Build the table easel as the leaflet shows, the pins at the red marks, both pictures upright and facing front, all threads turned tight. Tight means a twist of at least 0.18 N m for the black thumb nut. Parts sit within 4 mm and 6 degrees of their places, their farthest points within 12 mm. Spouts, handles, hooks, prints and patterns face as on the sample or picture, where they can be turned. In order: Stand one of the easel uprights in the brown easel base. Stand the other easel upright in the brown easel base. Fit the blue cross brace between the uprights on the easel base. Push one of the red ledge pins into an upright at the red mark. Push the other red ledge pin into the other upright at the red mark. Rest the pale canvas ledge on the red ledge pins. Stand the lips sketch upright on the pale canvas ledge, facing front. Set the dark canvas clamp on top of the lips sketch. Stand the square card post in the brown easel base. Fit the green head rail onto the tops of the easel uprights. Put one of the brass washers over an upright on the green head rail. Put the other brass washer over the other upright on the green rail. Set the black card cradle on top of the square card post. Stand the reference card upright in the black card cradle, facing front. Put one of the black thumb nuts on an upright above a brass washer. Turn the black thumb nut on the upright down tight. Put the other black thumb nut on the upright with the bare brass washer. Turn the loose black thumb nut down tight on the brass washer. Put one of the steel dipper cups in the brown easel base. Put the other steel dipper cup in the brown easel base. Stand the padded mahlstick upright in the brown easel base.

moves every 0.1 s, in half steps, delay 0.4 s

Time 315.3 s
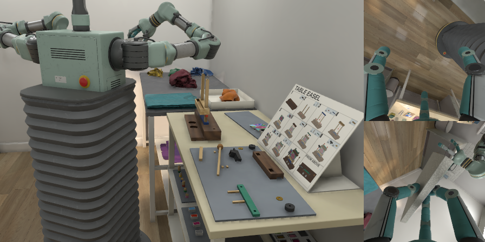C520 R442535651425558531444419518008t500482645i505507642m495507642e531536596 L349574650500600499595500467142t500582646i572459646m428459646e285531627

R658508454515508460500
R655516453512508452500
R651526451508508445500
R643544449501506435500
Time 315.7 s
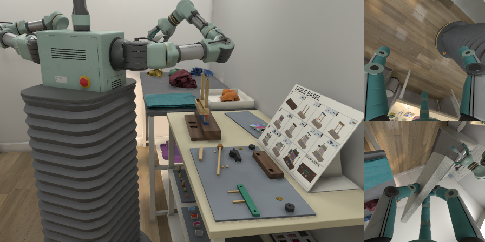C520 R468535644433563540436424512008t500482645i505507642m495507642e543537577 L349574650500600499595500467142t500582646i572459646m428459646e285531627

R631564450492504427500
R608588453480498420500
R579610457467490419500
R546630464454480425500
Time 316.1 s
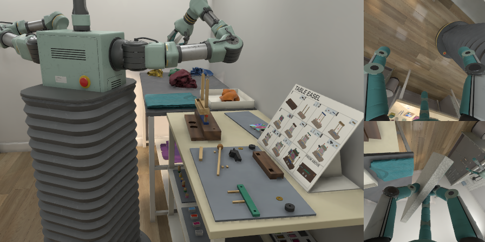C520 R494539637453575546418443510008t500482645i505507642m495507642e549534560 L349574650500600499595500467142t500582646i572459646m428459646e285531627

R518640469445474433500
R499632477448472448500
R491614482455474462500
R491584486466480477500
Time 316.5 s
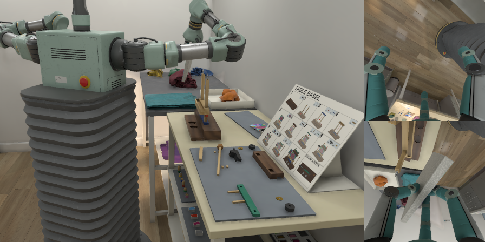C520 R512554629489593536402484513008t500482645i505507642m495507642e550532554 L349574650500600499595500467142t500582646i572459646m428459646e285531627

R492556488477486486500
R495528492489492493500
R497510495
hold
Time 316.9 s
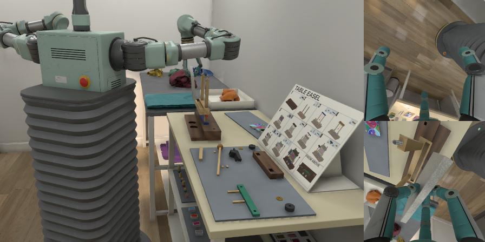C520 R513576625514599508401514498008t500482645i505507642m495507642e548533564 L349574650500600499595500467142t500582646i572459646m428459646e285531627

hold
hold
hold
hold
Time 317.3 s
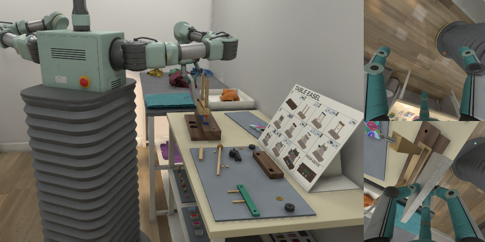C520 R513581623518598501402518492008t500482645i505507642m495507642e546534569 L349574650500600499595500467142t500582646i572459646m428459646e285531627

R516500499499500498500
R532504501495500496500
R543506504494502494500
R543510504
R530510502
R515512502498500501500
R508506502498500508500
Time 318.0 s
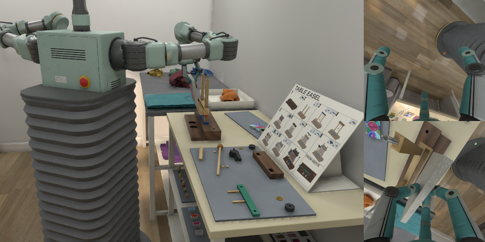C520 R514582624518598501402518492008t500482645i505507642m495507642e546535568 L349574650500600499595500467142t500582646i572459646m428459646e285531627

R509502504499500517500
R519496504497500525500
R525496503498500530500e508526483
R524496504497500525500
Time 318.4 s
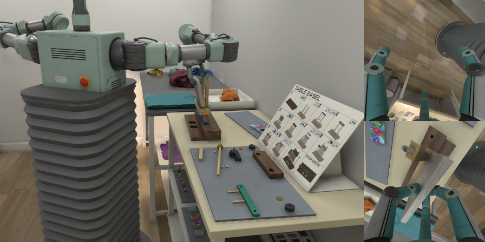C520 R520584624520598498402520492008t500482645i505507642m495507642e547536567 L349574650500600499595500467142t500582646i572459646m428459646e285531627

R518500505500500519500
R509504506
R504508502505500504500
R502512496506500501500
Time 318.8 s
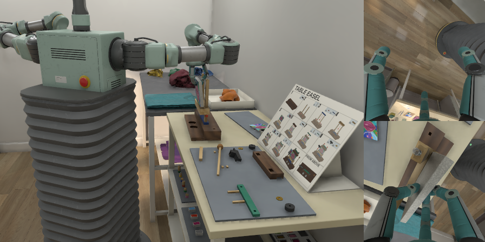C520 R522584625508600497401508492008t500482645i505507642m495507642e548539565 L349574650500600499595500467142t500582646i572459646m428459646e285531627

R504512491507500500500
R502512489507500500500
R501510487506500501500
R501506490
